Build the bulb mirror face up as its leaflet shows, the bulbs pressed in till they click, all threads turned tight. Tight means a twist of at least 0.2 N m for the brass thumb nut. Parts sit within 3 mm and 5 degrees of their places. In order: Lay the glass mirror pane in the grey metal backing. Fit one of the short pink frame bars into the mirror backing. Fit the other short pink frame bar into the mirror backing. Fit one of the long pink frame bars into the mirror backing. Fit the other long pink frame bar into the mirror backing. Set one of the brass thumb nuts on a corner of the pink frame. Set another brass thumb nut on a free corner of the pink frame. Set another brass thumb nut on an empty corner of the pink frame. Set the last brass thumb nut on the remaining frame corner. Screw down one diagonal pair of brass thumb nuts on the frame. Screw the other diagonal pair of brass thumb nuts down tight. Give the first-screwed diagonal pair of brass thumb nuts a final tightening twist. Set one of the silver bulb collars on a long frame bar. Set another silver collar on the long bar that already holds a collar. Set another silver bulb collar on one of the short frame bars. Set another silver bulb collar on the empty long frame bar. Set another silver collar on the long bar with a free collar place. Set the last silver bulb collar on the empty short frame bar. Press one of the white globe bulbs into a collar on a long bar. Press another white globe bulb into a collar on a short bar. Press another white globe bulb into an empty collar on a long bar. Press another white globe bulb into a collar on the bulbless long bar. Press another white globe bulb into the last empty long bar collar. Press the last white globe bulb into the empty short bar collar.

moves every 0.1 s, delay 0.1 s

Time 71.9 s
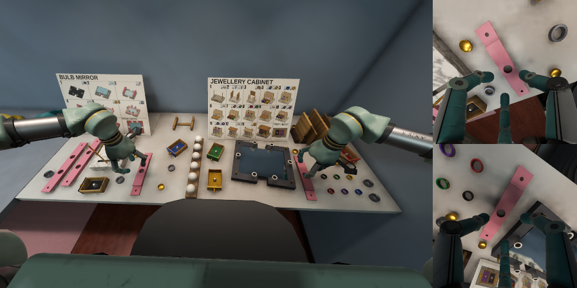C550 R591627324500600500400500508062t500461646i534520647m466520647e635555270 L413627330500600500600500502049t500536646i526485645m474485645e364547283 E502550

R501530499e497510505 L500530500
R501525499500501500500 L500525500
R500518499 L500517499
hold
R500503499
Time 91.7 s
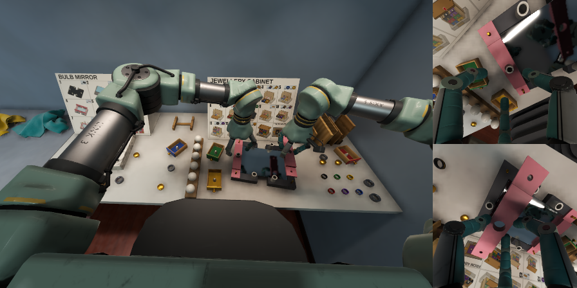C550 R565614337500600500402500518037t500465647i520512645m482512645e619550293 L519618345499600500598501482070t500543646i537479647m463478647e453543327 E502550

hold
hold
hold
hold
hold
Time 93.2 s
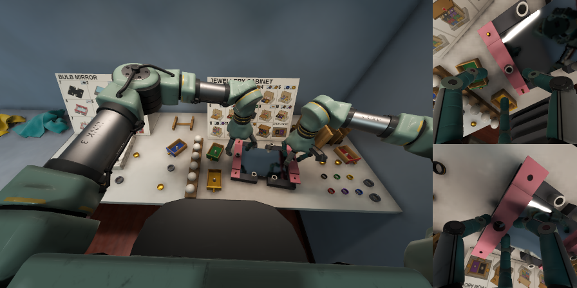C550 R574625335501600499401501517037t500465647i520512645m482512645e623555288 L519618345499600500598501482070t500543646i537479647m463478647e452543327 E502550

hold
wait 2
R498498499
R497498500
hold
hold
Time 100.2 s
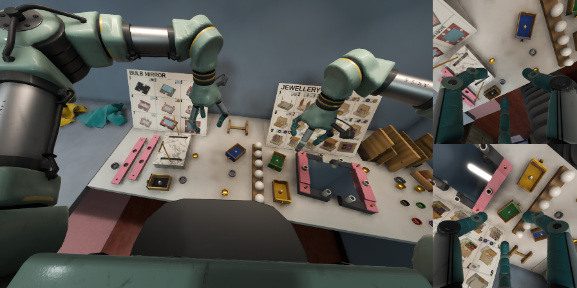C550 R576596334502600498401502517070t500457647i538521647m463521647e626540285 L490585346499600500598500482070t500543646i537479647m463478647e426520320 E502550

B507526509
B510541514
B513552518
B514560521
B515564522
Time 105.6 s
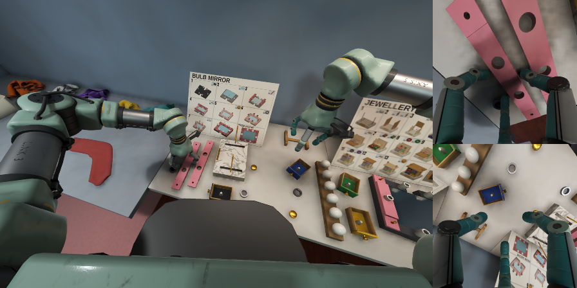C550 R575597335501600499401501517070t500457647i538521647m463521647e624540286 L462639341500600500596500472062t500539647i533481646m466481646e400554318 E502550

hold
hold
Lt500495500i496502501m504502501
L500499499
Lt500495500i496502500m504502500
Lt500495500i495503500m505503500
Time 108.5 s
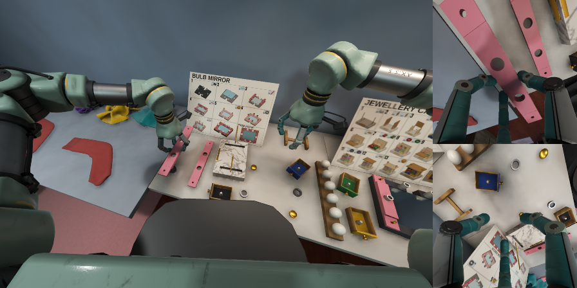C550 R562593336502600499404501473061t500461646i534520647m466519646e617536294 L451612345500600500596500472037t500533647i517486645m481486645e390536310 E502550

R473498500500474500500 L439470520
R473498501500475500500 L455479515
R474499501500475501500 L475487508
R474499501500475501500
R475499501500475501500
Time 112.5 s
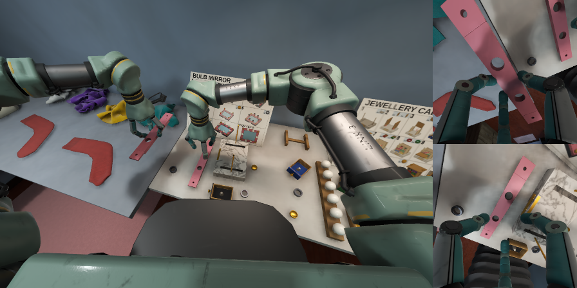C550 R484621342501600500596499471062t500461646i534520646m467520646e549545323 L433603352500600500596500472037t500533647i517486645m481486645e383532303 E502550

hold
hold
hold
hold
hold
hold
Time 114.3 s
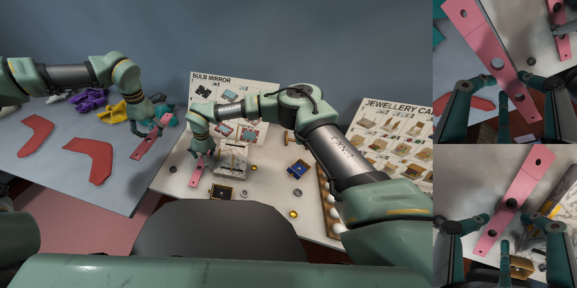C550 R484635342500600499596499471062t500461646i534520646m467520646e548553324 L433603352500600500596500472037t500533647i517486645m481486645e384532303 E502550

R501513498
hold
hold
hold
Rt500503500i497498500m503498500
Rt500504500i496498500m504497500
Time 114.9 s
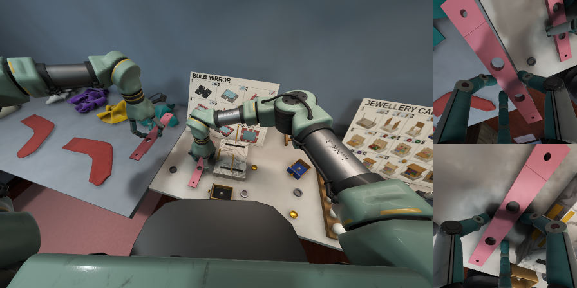C550 R484640342500600499596499471061t500462646i534520646m467519646e548557323 L433603352500600500596500472037t500533647i517486645m481486645e384532303 E502550

Rt500504500i496498500
Rt500504500i496498500m504498500
Rt500504500i496498500m504498500
Rt500504500i497498500m504498500
Rt500499500i496498500m504497500
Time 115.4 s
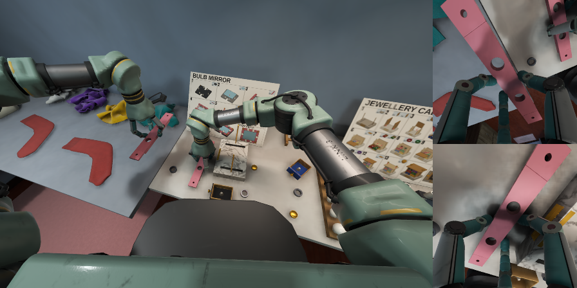C550 R484640342500600499596500471049t500467646i528517646m473516647e548557323 L433603352500600500596500472037t500533647i517486645m481486645e384532303 E502550

Ri496497500m499500500 Li495508496
R501499499
Ri496497500
Ri496497500
Ri496497500
Ri496496500
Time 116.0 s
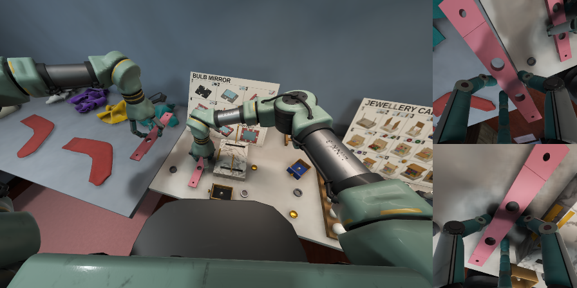C550 R484640342500600499596500471048t500465646i524515647m472516647e548557323 L433603352500600500596500472036t500533647i517486644m481486645e384532303 E502550

Rt500503499i497497498m504498499
Rt500507499i494495497m508495498
Rt500510497i490493495m511493496
hold
Rt500511497i492493497m506495498
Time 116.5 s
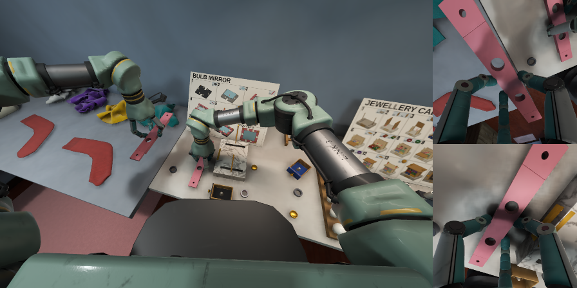C550 R484640342500600499596500471038t500466646i517513645m480514644e548557323 L433603352500600500596500472036t500533647i517486644m481486645e384532303 E502550

Ri496492498m502495499
Ri498492498
hold
Rt500510498i499490498m501494499 Li496508498
hold
R501491499t500510497m500494499 L501487493
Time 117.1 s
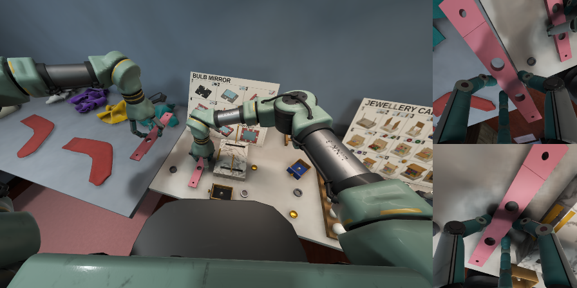C550 R484640342500600499596500471037t500466647i517512645m480513645e548557323 L433603352500600500596500472036t500533647i517486645m481486645e384532303 E502550

R501478499 L501468484
R501460500 L501448475
R502443499i500491498m499494500 L501436470
R506434501 L501444472
R512430504 L501463481
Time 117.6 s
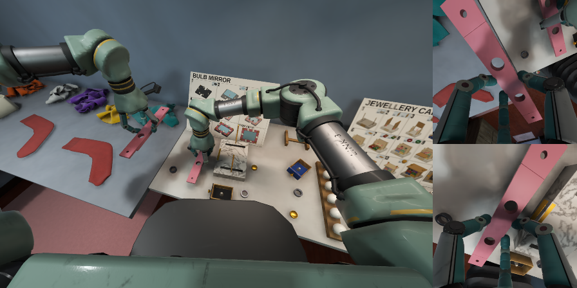C550 R484628342500600500596500471037t500465647i517511645m480512645e549551324 L433588345500600501596500472036t500533647i517486645m481486645e381526298 E502550

R520431508t500512497m498494499
R525433511
R530435513
R533437514
R535437514
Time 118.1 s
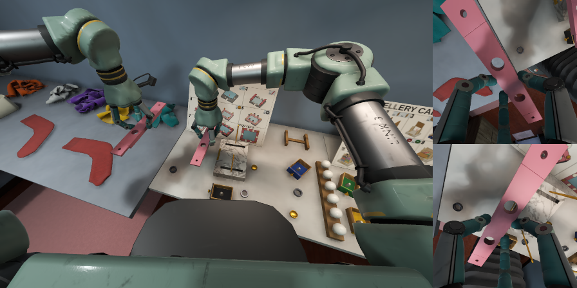C550 R492602346500600500596500471037t500464647i517511645m480512645e556532322 L433582342500600500596500472036t500533647i517486645m481486645e380521295 E502550

R537438515
R531448512
R520467507
hold
R503495500
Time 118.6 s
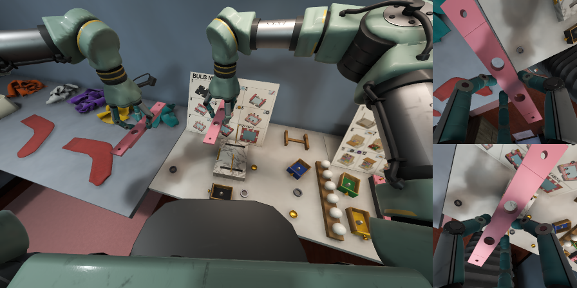C550 R504582351500600500596500471037t500464647i517511645m480512645e565518317 L433581342500600500596500472036t500533647i517486645m481486645e380521295 E502550

hold
hold
hold
B498494498
B494483495
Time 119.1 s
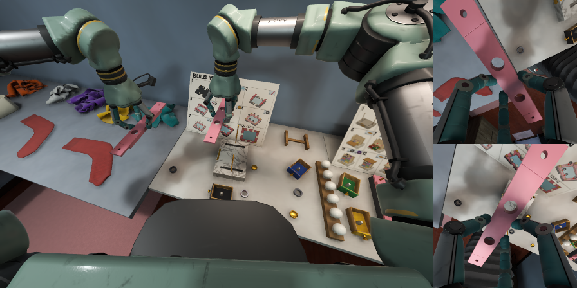C550 R504581351500600499596499471037t500464647i517511645m480512645e565518316 L433582342500600500596500472036t500533647i517486645m481486645e380521295 E502550

L503497498 B489470491
B484459487
B480449484
B478442482
B476438481
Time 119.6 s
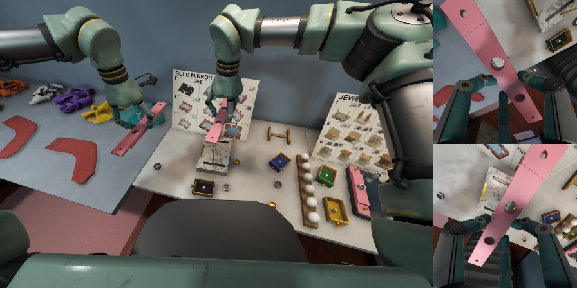C550 R505581351500600499596500471037t500464647i517511645m480512645e564517317 L434581341500600500596500472036t500533647i517486645m481486645e378521295 E502550

B476437481
B476438481
B478442482
B480449484
B484458487
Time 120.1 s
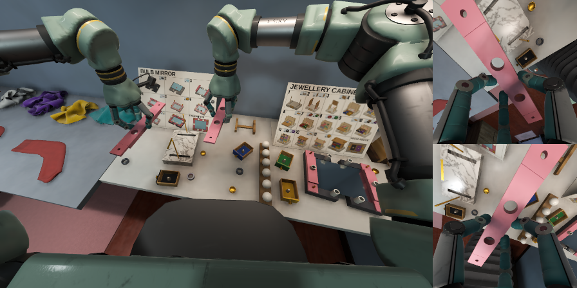C550 R504581351500600499596500471037t500464647i517511645m480512645e561518318 L432581342500600500596500472036t500533647i517486645m481486645e376521296 E502550

B488469490
B493481494
B497491497
B498490497
B496480494
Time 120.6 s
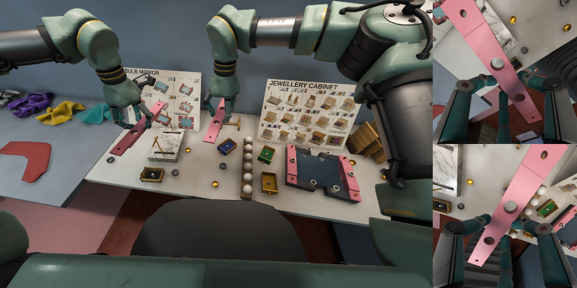C550 R504581352500600499596499471037t500464647i517511645m480512645e565518317 L432582342500600500596500472036t500533647i517486645m481486645e380521295 E502550

B493466490
B489454486
B487444483
B485438482
B485434481
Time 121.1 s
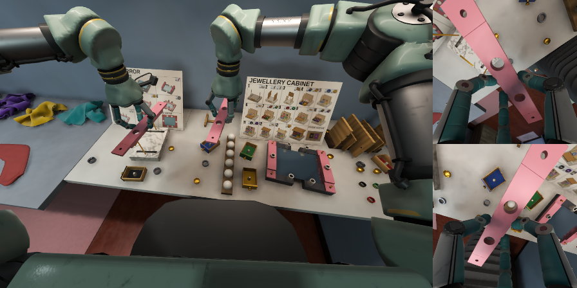C550 R506581351500600500596500471037t500464647i517511645m480512645e563517317 L434581342500600500596500472036t500533647i517486645m481486645e377521296 E502550

Li496509496m503505498 B484434480
B485437481
Rt500513496i501492499 B486442482
B488448484
Li496506498m504505498 B490458487
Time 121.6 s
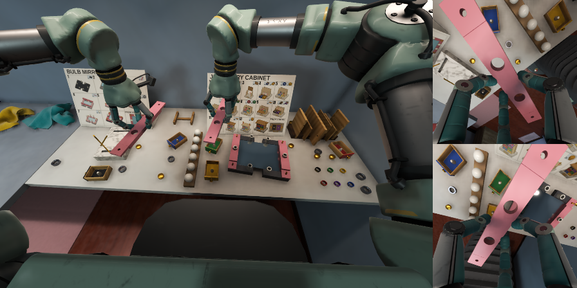C550 R504581351500600499596500471037t500464647i517511645m480512645e564518317 L432581342500600500596500472036t500533647i517487644m481486645e379521295 E502550

B493470491
B496483495
hold
hold
hold
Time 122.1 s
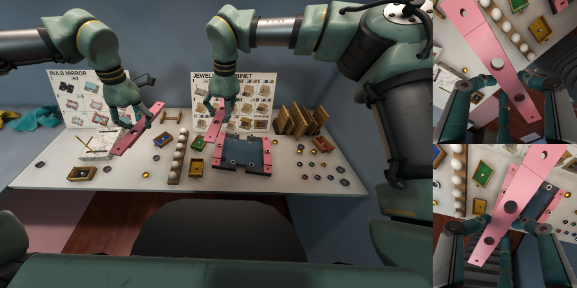C550 R503581352500600499596500471037t500465647i517511645m480512645e563518317 L432581342500600500596500472036t500533647i517486645m482486645e378521295 E502550

hold
hold
hold
hold
hold
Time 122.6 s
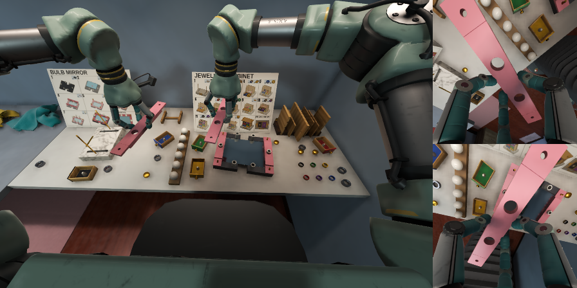C550 R504581351500600499596500471037t500465647i517511645m480512645e565518316 L433581342500600500596500472036t500533647i517486645m482486645e380521295 E502550

hold
R506504501500507500500
R512509502500515500500 L502498498
R518514504500521500500
R519516504500523500500
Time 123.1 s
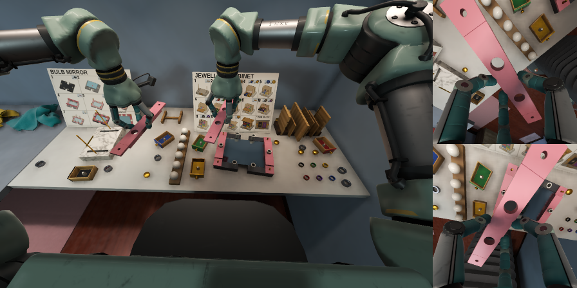C550 R506583352500600499593499463037t500465647i517511645m480512645e567518317 L433581342500600500596500472036t500533647i517486645m482486645e380521295 E502550

R519516505501523500500
R518516505501523500500
R517516505501524500500
R517516504500524500500
R518516505500524500500 L501498499
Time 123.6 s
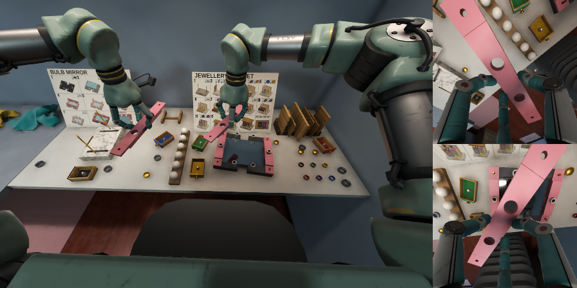C550 R513590354500600500576500435037t500465647i517511645m480512645e572523317 L433581342500600500596500472036t500533647i517486645m482486645e380521295 E502550

R518516504500523500500
R518516504500523500500
R518516504501523500500
R518517505501524500500
R517517505501524500500
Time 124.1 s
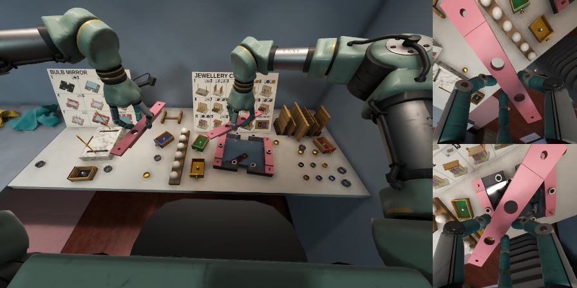C550 R519597357500600500551500414037t500465647i517511645m480512645e577528317 L433581342500600500596500472036t500533647i517486645m482486645e380521295 E502550

R517517505500524500500
R516517504500523500500
R516517504500523500500
R516518504500523500500
R515518504501524500500
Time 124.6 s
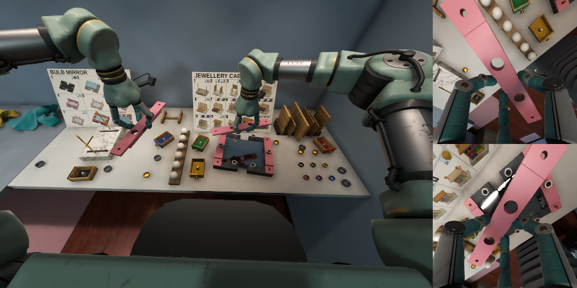C550 R526605359500600500517500401037t500465647i517511645m480512645e582535317 L433581342500600500596500472036t500533647i517486645m482486645e380521295 E502550

R514519503501524500500
R513520503501524500500
R511521502500522500500
R507523501500516500500
R504523500
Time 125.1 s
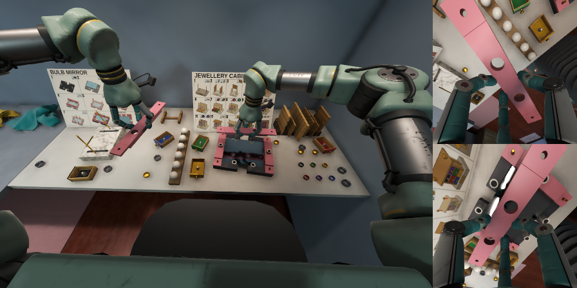C550 R531614361500600500486500401037t500465647i517511645m480512645e585542317 L433581342500600500596500472036t500533647i517486645m482486645e380521295 E502550

R501517499
hold
R500502498
hold
hold
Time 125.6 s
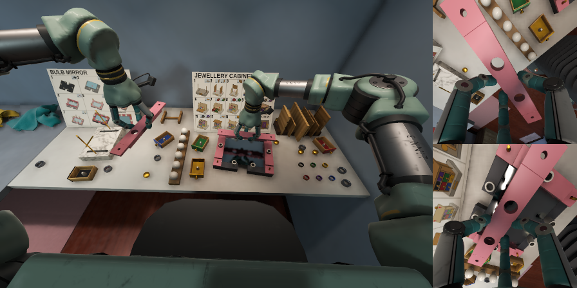C550 R531619361501600500483500401037t500465647i517511645m480512645e585545317 L433581342500600500596500472036t500533647i517486645m482486645e380521295 E502550

hold
R504503511500501501500
R506507523501501501500
R508511531
R507513530501501501500
R506514521
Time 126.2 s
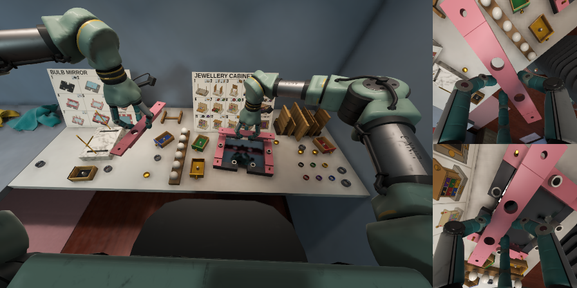C550 R532621367500600500482500402037t500465647i517511645m480512645e582547318 L433581342500600500596500472036t500533647i517486645m482486645e380521295 E502550

R503514512
R502509504
R501505500
hold
hold
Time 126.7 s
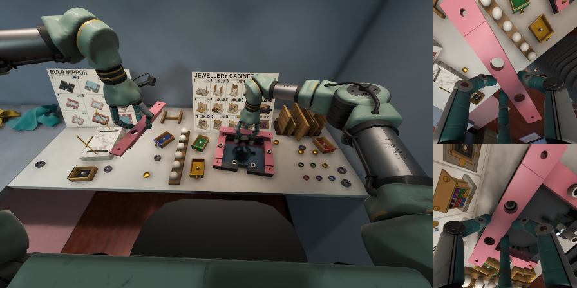C550 R534626372499600501482500402037t500465647i517511645m480512645e579551319 L433581342500600500596500472036t500533647i517486645m482486645e380521295 E502550

hold
R501501499
R501503499
R501506499
R500507499
hold
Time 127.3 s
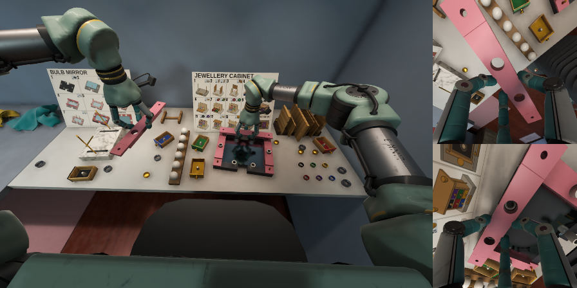C550 R534627373499600501482501402037t500465647i517511645m480512645e579551319 L433581342500600500596500472036t500533647i517486645m482486645e380521295 E502550

hold
R501500498
hold
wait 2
R501503500
R501507501
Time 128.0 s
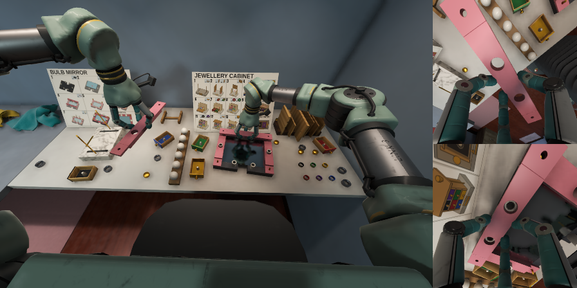C550 R534629372499600501482501402037t500465647i517511645m480512645e579553319 L433581342500600500596500472036t500533647i517486645m482486645e380521295 E502550

R501512501
R501513500
R501509500
hold
hold
